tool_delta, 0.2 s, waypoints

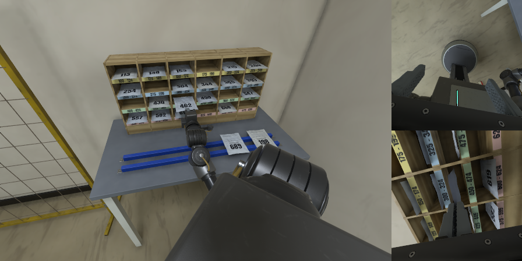R -42 435 692, -21 -1 98, 0 100 1, 3. L -274 112 -47, 0 100 0, 55 0 83, 110. Base. Head -57 39. Camera 1401, 0 63 78, 100 0 0

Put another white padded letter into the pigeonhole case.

R500508548500500500497 L500500500 B500500500
